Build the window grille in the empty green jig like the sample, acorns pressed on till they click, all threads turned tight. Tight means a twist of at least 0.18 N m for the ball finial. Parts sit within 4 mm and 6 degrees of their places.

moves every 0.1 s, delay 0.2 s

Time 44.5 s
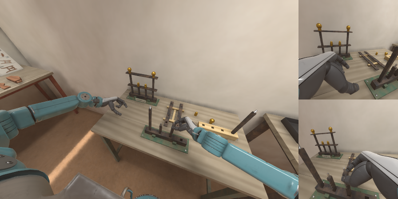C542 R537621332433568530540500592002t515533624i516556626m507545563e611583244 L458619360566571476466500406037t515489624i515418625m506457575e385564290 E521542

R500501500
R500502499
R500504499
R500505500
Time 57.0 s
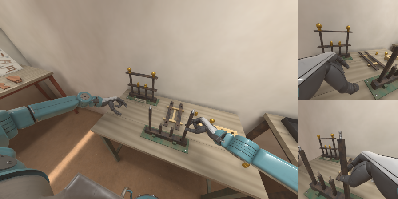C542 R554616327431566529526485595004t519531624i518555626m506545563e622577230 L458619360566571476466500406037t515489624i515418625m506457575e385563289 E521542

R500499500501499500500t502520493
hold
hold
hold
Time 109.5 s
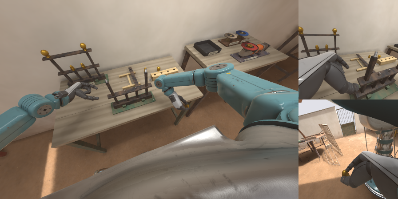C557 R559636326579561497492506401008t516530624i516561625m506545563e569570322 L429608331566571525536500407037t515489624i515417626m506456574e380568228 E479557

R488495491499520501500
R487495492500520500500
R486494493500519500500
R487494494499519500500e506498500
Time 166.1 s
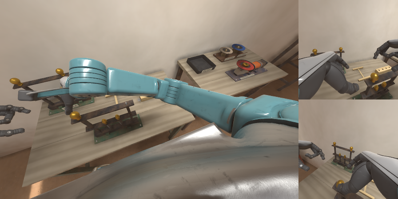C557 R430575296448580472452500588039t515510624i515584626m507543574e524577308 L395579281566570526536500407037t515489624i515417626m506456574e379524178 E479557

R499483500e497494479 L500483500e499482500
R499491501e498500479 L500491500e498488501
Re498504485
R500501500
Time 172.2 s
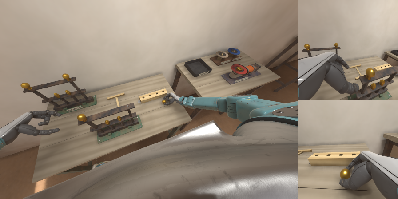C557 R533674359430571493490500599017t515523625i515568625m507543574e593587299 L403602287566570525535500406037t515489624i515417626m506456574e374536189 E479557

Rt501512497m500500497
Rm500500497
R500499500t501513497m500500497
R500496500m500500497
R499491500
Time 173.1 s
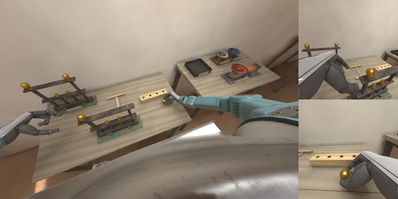C557 R533669359430571493490500600016t515523624i516565626m507544566e599584298 L403602287566570525535500406037t515489624i515417626m506456574e374536189 E479557

R484454490499500499500
R480453487m500501498 L500500500
R477454485501498501500e513495487
R475456483501496502500
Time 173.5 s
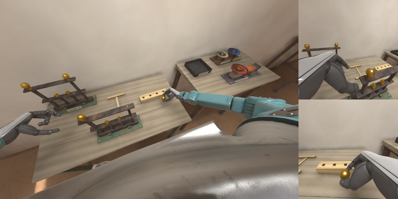C557 R528652356432573492492503600016t515523624i516565626m507544564e608581290 L403602287566570525535500406037t515489624i515417626m506456574e374536189 E479557

R473458481501494503500
R472461480501492503500
R471463479501490502500
R469464478500489501500
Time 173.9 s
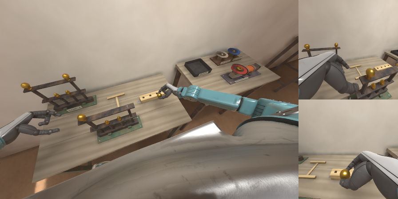C557 R517634348431571489486501599017t515523624i516565626m507545563e611579289 L403602287566570525535500406037t515489624i515417626m506456574e374536189 E479557

R468465477500489501500
R467466476500488501500
R467467475500488500500
R466468476500487500500
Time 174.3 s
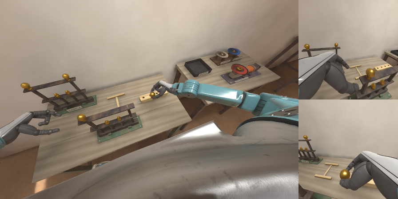C557 R504620338432571479471500596017t515523624i516565626m507545563e609576295 L403602287566570525535500406037t515489624i515417626m506456574e374536189 E479557

R465470475500486500500
R465472475500486501500
R464475474500485501500
R466481476500485500500
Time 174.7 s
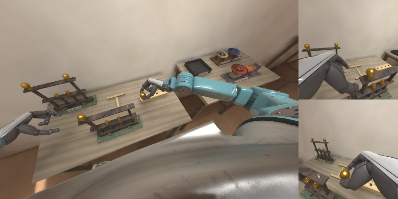C557 R490607327438571467453500588017t515523624i516565626m507545563e601578303 L403602287566570525535500406037t515489624i515417626m506456574e374536189 E479557

R469488480500486500500
R476496485499488500500
R485502490499492500500
R492506495500496500500
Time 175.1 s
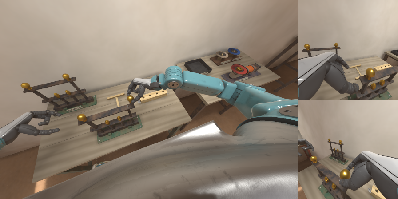C557 R477600317446571455436500577017t515523624i516565626m507545563e589579310 L403602287566570525535500406037t515489624i515417626m506456574e374536189 E479557

R497506498500498501500e498500501
R500504500e501498501
hold
R500500500
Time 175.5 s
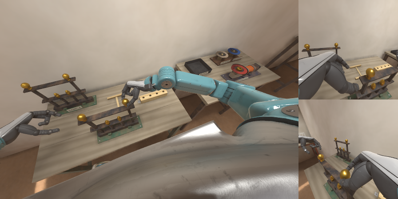C557 R474602315449570451431500573017t515523624i516565626m507545563e587580311 L403602287566570525535500406037t515489624i515417626m506456574e374536189 E479557

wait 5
R501500500
hold
hold
hold
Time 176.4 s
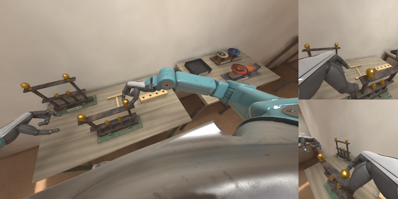C557 R474603315448570451431500573017t515523624i516565626m507545563e587580310 L403602287566570525535500406037t515489624i515417626m506456574e374536189 E479557

R500500500
R500501501
R500502501
R500503501
R500504501
R500505500
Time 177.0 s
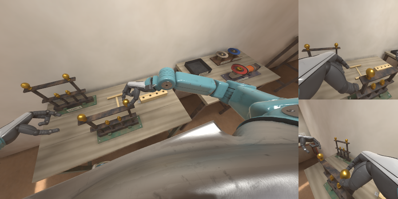C557 R474603315448570451431500573017t515523624i516565626m507545563e587580310 L403602287566570525535500406037t515489624i515417626m506456574e374536189 E479557

R500505500
R500505500
R500504500501500500500
R500503500
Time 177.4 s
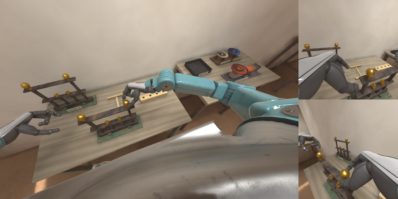C557 R474606315448570451431500573017t515523624i516565626m507545563e587581310 L403602287566570525535500406037t515489624i515417626m506456574e374536189 E479557

hold
R500501500
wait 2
Rt501506499i500494499 L501499501499501501500t500504500i501496500
R501500500t499500500i500499500 L503498502498503502500
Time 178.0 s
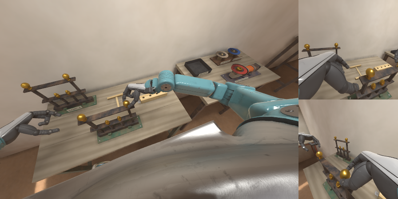C557 R474607315448571452431499573017t515523624i516565626m507545563e587581309 L403602287566570525535500406037t515489624i515417626m506456574e374536189 E479557

R501499501t500499500i500501500 L505497503496506503500
R502498502t500498500i501501500 L507495505494508505500
R502497503t500498500i500502500 L509494507492509508500
R503495503t500497500i500502500 L512493509490509510500
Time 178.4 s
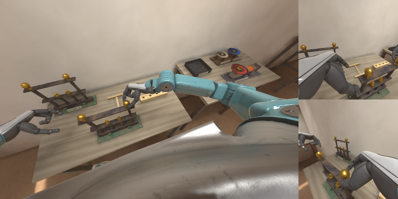C557 R474606316448571452431499573020t515521624i515567626m507545563e588581310 L405600288565575516528496404042t515492624i515414626m506456574e373537191 E479557

R506491505501500499500t500492500i500510500m500499504 L513493509489508511500
R508488507501500497500t500488500i500515500m500498507 L514493509490506512500
R507486508501500494500t500486500i500517499m499499509 L514493509490505513500
R505484508501500490500t500492500 L515493510490505514500
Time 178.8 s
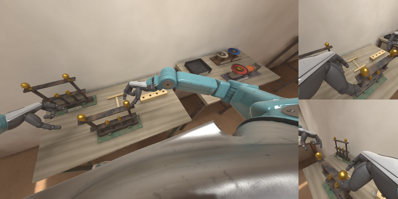C557 R476603318450572452431500573030t515514624i516576626m507543566e589578311 L410598291553585497519485403043t515492624i515414626m506456574e372543199 E479557

R502485506502500486500m500501505 L515494509490505514500
R498487503503500483500 L515495508491504514500
R494489500503500482500m500500502 L516496507491504514500
R492491498503500482500 L516497506491504514500
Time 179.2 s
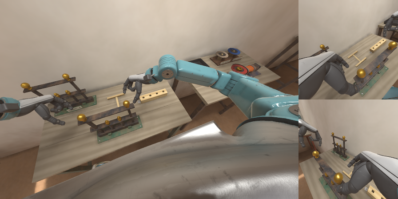C557 R478597320464581455432510573044t515506624i515587625m506544573e583572317 L416596295535592482516475405043t515492624i515414626m506456574e371549214 E479557

R491494496504500481500 L516498505490504514500
R491495495504500481500 L515499503490504514500
R491496494504501481500 L513499502491504513500
R491498494504501482500 L510500501493503511500
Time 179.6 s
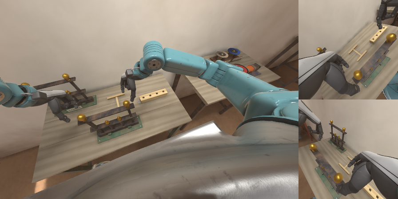C557 R475595319487590459437524574044t515506624i515587625m506543574e568566325 L422595296515593468517465408043t515492624i515414626m506456574e374552232 E479557

R492499493504501482500 L507501501495502507500
R493500492504501482500 L504501500496501504500
R495501492504501483500e465483502 L501500500498501502500
R497502494504501485500e472481502
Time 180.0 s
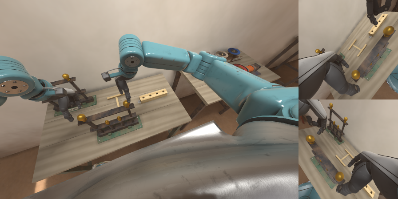C557 R473594316511593464447535577044t515506624i515587625m506543574e551560328 L424595296503591459519460410043t515492624i515414626m506456574e377552241 E479557

R498502496503501490500e482483502
R499502497501500494500e489488501
L501500500
R500500500500500499500
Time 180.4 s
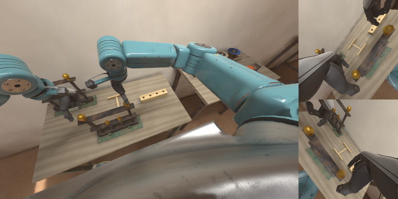C557 R473595314525591468454540579044t515506624i515587625m506543574e542553328 L424595296502591459518459410043t515492624i515414626m506456574e378552242 E479557

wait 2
Lt500501501i500499500m500500501
Lt500505501i501494501m499499512
Lt500512501i503487500m498490532
Lt500516499i505485499m498462547
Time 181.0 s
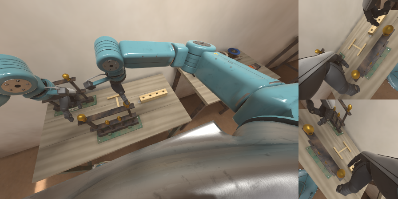C557 R473595314526591468454541579044t515506624i515587625m506543574e542552328 L424595296502591459518459410044t515493624i515413626m506456575e378552242 E479557

Lt500514498i505487498m499441538
Lm500454520
Lt500504499m500473503
Lm500487500
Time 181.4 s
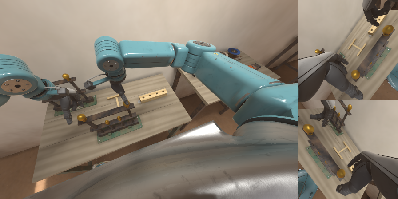C557 R473595314526591468454541579044t515506624i515587625m506543574e542553328 L424595296502591459518459410090t515510624i521396625m504414625e378552242 E479557

hold
Rm500500501 Lm500495500
Rt500496501i501505501m500501512
Rt500489500i503511501m499510532
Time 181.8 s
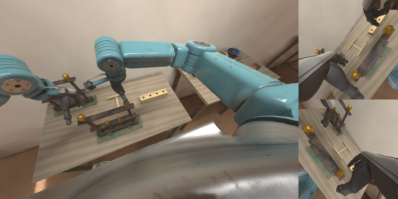C557 R473595314526591468454541579044t515506624i515587625m506543574e542553328 L424595296502591459518459410096t515512623i521394624m504394626e378552242 E479557

Rt500484499i505513500m498538547
Rt500486498i505513498m498560538
Rt500491498m499546520
Rm500528503
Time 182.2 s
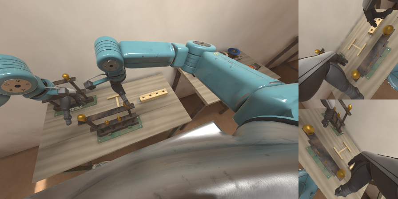C557 R473595314526591468454541579072t515494624i519599626m505562616e542553328 L424595296502591459518459410096t515512623i521394624m504393626e378552242 E479557

Rm500512500
hold
Rm500505500
hold
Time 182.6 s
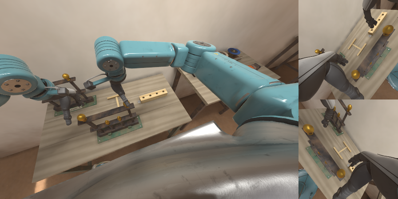C557 R473595314526591468454541579096t515488623i521605624m504604626e542553328 L424595296502591459518459410096t515512623i521394624m504393626e378552242 E479557

hold
R499501500500489500500t500505501i500497501m500499499 L499502499500495500500t500499500i500501500m500501499
R499502499500476500500t500512502i500489502m500493500 L498503499500490500500t500494501i500506501m500507499
R498504498500461500500t500516501i500484501m500488500 L498504499500484500500t500489501i500511501m500512500
